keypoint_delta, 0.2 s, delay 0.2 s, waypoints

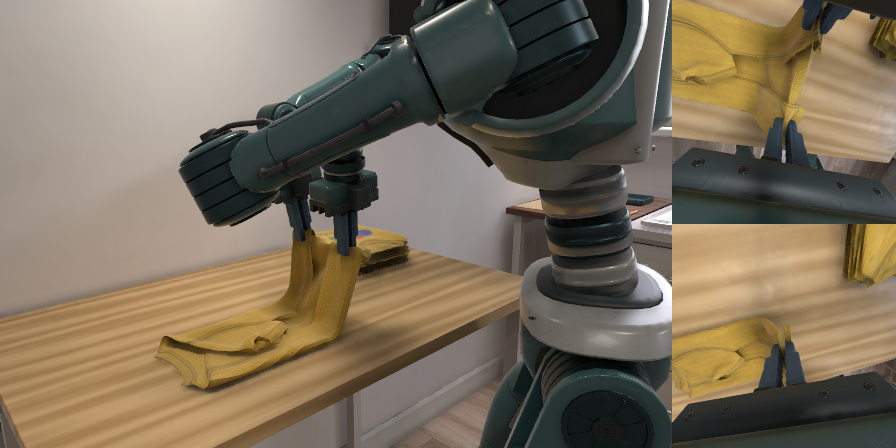R -66 243 947, 17 98 2, 74 -15 66, 6. L 12 243 849, 2 99 15, 74 -11 66, 6. Base. Camera 1186, -1 23 97, 100 2 0

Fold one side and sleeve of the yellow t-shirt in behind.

R502500500501500502494501496 L500500501496501497503500503 B507515500
